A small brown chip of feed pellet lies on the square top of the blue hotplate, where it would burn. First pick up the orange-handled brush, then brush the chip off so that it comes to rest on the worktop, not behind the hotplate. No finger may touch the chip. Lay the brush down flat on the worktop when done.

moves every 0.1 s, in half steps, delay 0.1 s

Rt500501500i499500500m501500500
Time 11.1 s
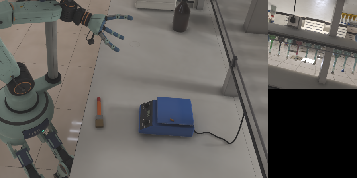C544 R496682520593532481528472592142t500418647i571541647m429541647e365652483

R497506497497502503500t500512500i490494500m510494500
R490516495489504506500
R485526493481504511500t500511499i491495499m509495499
R483534489476506517500t500507499i491495499m509495499
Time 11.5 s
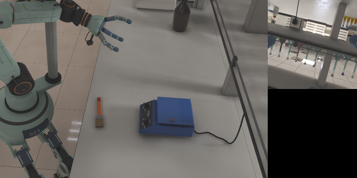C544 R494685518591534476531481593124t500430647i561535647m439535647e366652482

R484532491480506516500t500506500i490495500m510495500
R492520494488504508500t500505500i490494500m510494500
Rt500506500i489494500m511494500
Rt500507500i490494500m510494500
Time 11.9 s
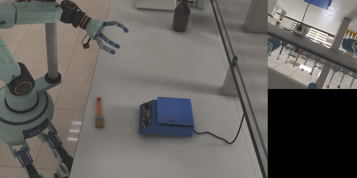C544 R491690517588538470535493593101t500437647i549529647m451529647e368652483

Rt500508500i490494500m510494500
Rt500508500i490494500m510494500
Rt500508500i490494500m510494500
Rt500509500i490494500m510494500
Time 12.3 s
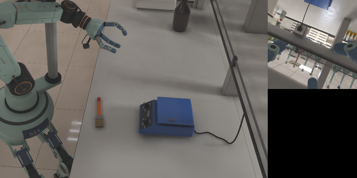C544 R491690517587538470535493593074t500448647i536521647m464521647e368652483

Rt500510500i490494500m510494500
Rt500512500i490494500m510494500
Rt500512500i496497500m504497500
Rt500512500i496498500m504498500
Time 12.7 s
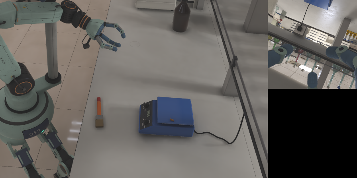C544 R491690517587538470535493593051t500460647i527515647m473515647e368652483

Rt500502500
Rt500503499i492496498m508496498
Rt500502500i499500500m501500500
Rt500506499i495497498m504497498
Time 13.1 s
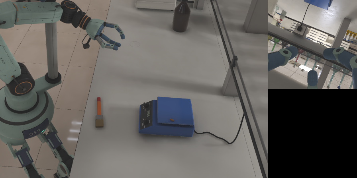C544 R491690517587538470535493593041t500466646i522513646m478513646e368652483

R500504500499500503500t500504501i503501501m497501501
R499520498494498508500t500501500i500499500m500499500
R501538497488496515500t500500501i503502501m497502501
R501554496482496521500t500501500
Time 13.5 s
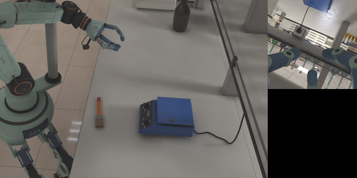C544 R491696516585543469533501594041t500469647i524513646m476514646e369652484

R500562494478494527500
R497564492478494527500
R494566489480494528500
R492566490480492528500
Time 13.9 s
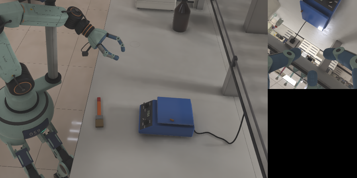C544 R491708514578553466528520594042t500471647i525515646m475514646e373651488

R492564490480492528500
R490562489483492529500
R488562489483490529500
R485562488485490529500
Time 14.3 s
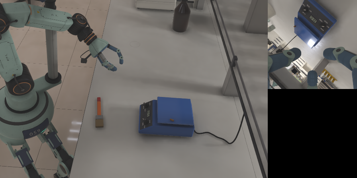C544 R488723512567564463515538591042t500471647i525515646m475515646e378650491

R483560489485490529500
R481558488485490529500
R481558488487490528500
R479558488489490529500
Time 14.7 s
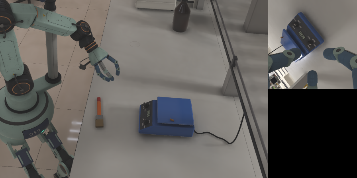C544 R483738509554574460496550586042t500471647i525515646m475515646e382650494

R476556487489490529500
R476554487489488529500
R474554488489488529500
R473554489491488529500
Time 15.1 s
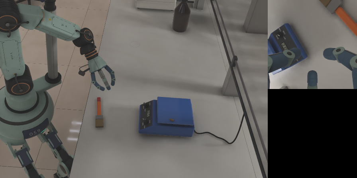C544 R478749506543580458479554582042t500471647i525515646m475515646e388650496

R470550487493490528500
R470546487495490527500
R473542490496490525500
R478532493497492520500
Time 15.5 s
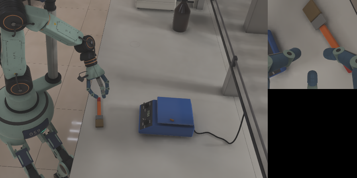C544 R471760504528586457461551576042t500471647i525515646m475515646e393650498

R483524495497494516500
hold
hold
R500500500
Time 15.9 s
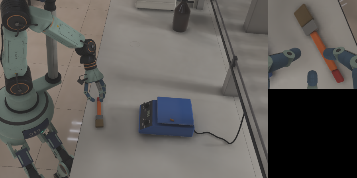C544 R469762503525587457457550575042t500471647i525515646m475515646e395651499

hold
R500506494t500501500i499499500m501499500
R501522474500504500500t500505498i494496498m506497498
R503538461497508499500t500501500i499499500m501499500
R504548463497510499500i501500500
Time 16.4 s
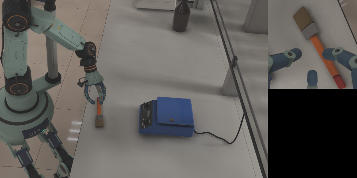C544 R469768497523586455460551576036t500473646i522513646m478513646e398651499

R502546476497508499500t500506501i495497501m505497501
R500536489t500511501i491495501m509495501
R499524498t500512500m510495500
R500514500t500504498i496498498m505497498
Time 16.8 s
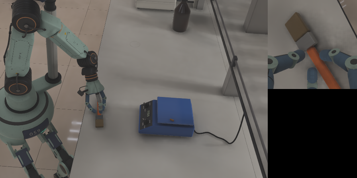C544 R469775495523586454462551577021t500482647i517509647m483509647e405653501

R500504500t500505497i492496496m508496496
Rt500507496i487494493m513494493
Rt500508496i486493493m513494493
Rt500505498
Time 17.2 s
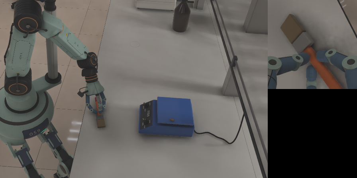C544 R469775495523586454462551577012t500489643i515505645m485505645e405653501

hold
hold
hold
R502482499
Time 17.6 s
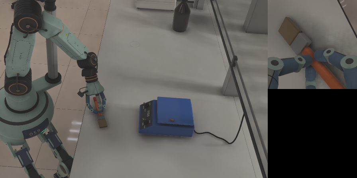C544 R469775495523586454462551577010t500491642i515503645m486505644e405653501

R508460497
R521442495499494498500
R537430491499486498500
R558428484499480498500
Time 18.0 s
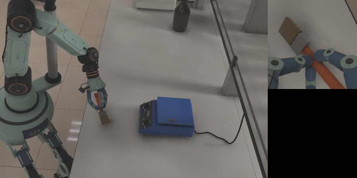C544 R474764494526586455459552575010t500491642i515503645m486505644e397651499

R575432478499474496500
R588440473499472496500
R590450472499472496500
R594458473499472496500
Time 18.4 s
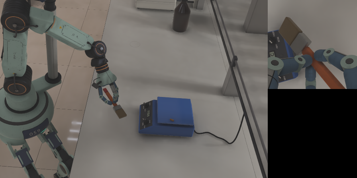C544 R493751489536585461446553565010t500491642i515503645m486505644e397651498

R597464474498472494500
R601470473498472494500
R602474470498472494500
R604478469501472496500
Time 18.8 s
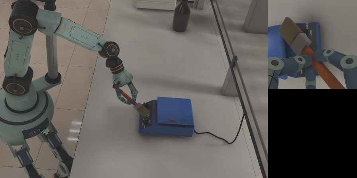C544 R517743482547583470434555551010t500491642i515503645m486505644e407654497

R604482469501470496500
R600488471500470494500
R592492473500472494500
R577496479501476496500
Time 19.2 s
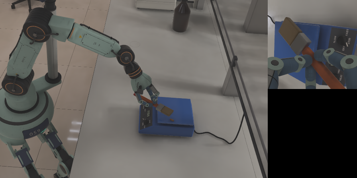C544 R536741477553582480427557538010t500491642i515503645m486505644e420661494

R558498484501482496500
R533500490
R510500499499496498500
hold
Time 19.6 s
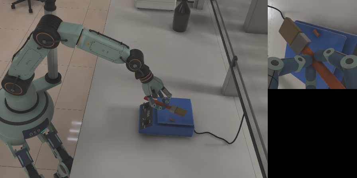C544 R544740475556581485425558532010t500491642i515503645m486505644e425664493

hold
R498510524505500507500
R496522544507500514500
R490534531506500517500
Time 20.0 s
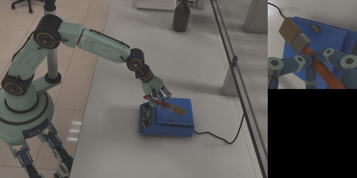C544 R544743479552584487422553533010t500491642i515503645m486505644e427665494

R484542502506500517500
R480530480506498511500
R481510471
R478500468501500502500
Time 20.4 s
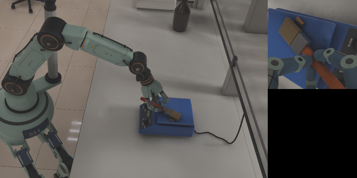C544 R540749477545589491418546534010t500491642i515503645m486505644e428666492

R478498463
R480496462
R481492464
R484486474
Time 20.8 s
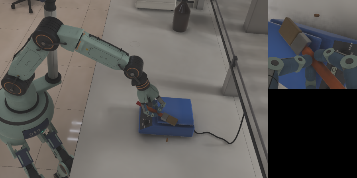C544 R535747468545589490418545534010t500491642i515503645m486505644e425665490

R489484481
R495490491
hold
R500498500
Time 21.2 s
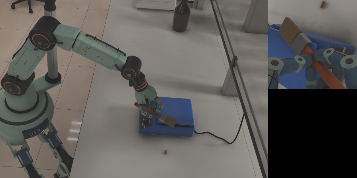C544 R534746467545589490418545534010t500491642i515503645m486505644e423664489

hold
hold
hold
R482502492497504499500
R460506482497508497500
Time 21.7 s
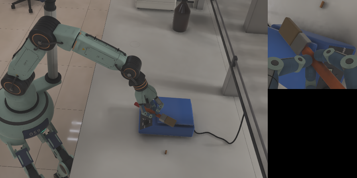C544 R533746466545589490418545534010t500491642i515503645m486505644e422663489

R442510474494510496500
R432520469494512496500
R429532468494512496500
R429544468492512496500
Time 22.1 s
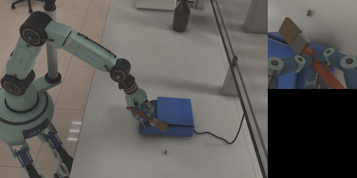C544 R519750459547586482423550539010t500491642i515503645m486505644e412658490

R434556468492514494500
R441566472492514496500
R457568481492514496500
R470570487492512496500
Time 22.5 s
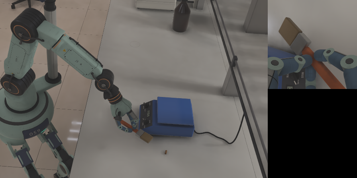C544 R507761453548584474428555543010t500491642i515503645m486505644e409657489

R485560493493510498500
R492550496495510498500
R497536499
R500526500i488497494m511497495
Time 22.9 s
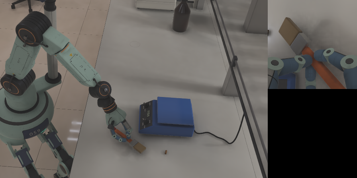C544 R503774452547582467433558546010t500491642i515503645m486505644e415660487

R502512499t500497501i492499496m508499497
R500502500t500489503i500504499m499504500
Rt500484504i508508502m492508502
Rt500485503i509509502m491509502
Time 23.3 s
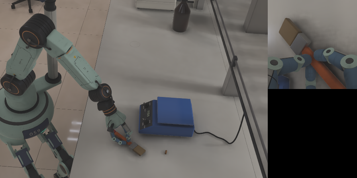C544 R503776452547582467433558546020t500482645i517506645m484508645e416660487

Ri508509502m491507502
Ri504506501m492506502
Rt500497501i504507501m491507502
R498490501t500488500i514513500m482513501
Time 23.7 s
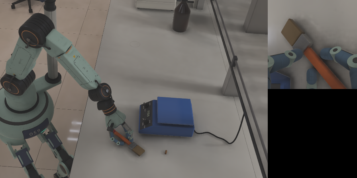C544 R504776452547581466433558546035t500473646i523511646m479511645e416660487

R496472501i516514500m480514501
R490452508i513509500m483513500
R483438512i503501500m497501500
R474430518i498497500m504497500
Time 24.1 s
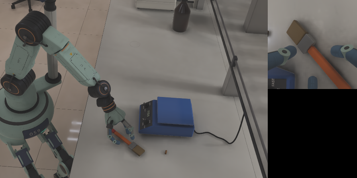C544 R502768453547581466433558546070t500462646i537523646m460525647e408656490

R469432521m507495500
R469444521
R473458518
R483476512m501499500
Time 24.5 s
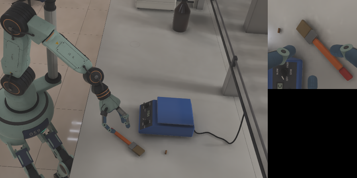C544 R496754457548581466433558546063t500461646i535520646m465520647e395651494

hold
R500500500
hold
hold
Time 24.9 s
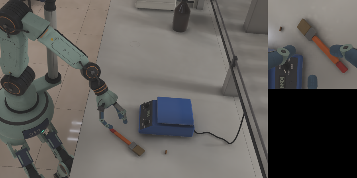C544 R494752459547581466433558546063t500461646i535520646m466520647e394651494

hold
hold
hold
hold
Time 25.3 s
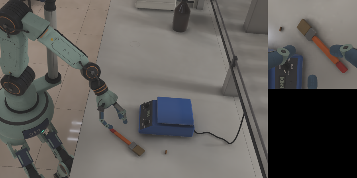C544 R494752458547581466433558546063t500461646i535520646m466520647e394651494

hold
hold
hold
hold
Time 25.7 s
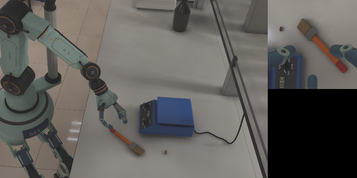C544 R494752458547581466433558546063t500461646i535520646m466520647e394651494

done
